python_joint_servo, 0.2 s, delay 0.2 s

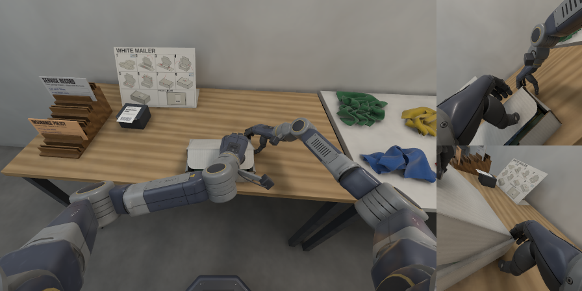R joints 35 58 -74 51 97 -46 -41, 642 -140 832, 1 31 -95, 77 60 21, 52, tips 16 13 124, 21 80 125, 4 81 126, -12 81 122, -28 83 109. L joints 15 51 -86 103 -7 -75 69, 503 -73 949, 44 -13 -89, -85 25 -46, 44, tips 15 -17 124, 21 -76 125, 4 -76 125, -12 -76 122, -28 -78 110. Torso joints 581. Base. Head 0 49. Camera 112 -1 1439, 66 0 -75, 0 -100 0
right.servo_j([0.618, 1.012, -1.295, 0.897, 1.697, -0.797, -0.711])
right.gripper.move(0.052)
right.move_thumb(0.016, 0.013, 0.124)
right.move_index(0.021, 0.080, 0.125)
right.move_middle(0.004, 0.081, 0.126)
right.move_ring(-0.012, 0.081, 0.122)
right.move_little(-0.028, 0.083, 0.109)
left.servo_j([0.259, 0.882, -1.501, 1.804, -0.130, -1.306, 1.200])
left.gripper.move(0.044)
left.move_thumb(0.015, -0.017, 0.124)
left.move_index(0.021, -0.076, 0.125)
left.move_middle(0.004, -0.076, 0.125)
left.move_ring(-0.012, -0.076, 0.122)
left.move_little(-0.028, -0.078, 0.110)
torso.move(0.581)
base.move(0.000, 0.000, 0.000)
head.move(0.002, 0.851)

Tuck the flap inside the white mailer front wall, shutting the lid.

right.servo_j([0.639, 1.003, -1.308, 0.931, 1.678, -0.786, -0.682])
right.gripper.move(0.053)
right.move_thumb(0.015, 0.013, 0.124)
left.servo_j([0.320, 0.803, -1.601, 1.761, -0.375, -1.186, 1.311])
left.gripper.move(0.042)
left.move_thumb(0.015, -0.019, 0.124)
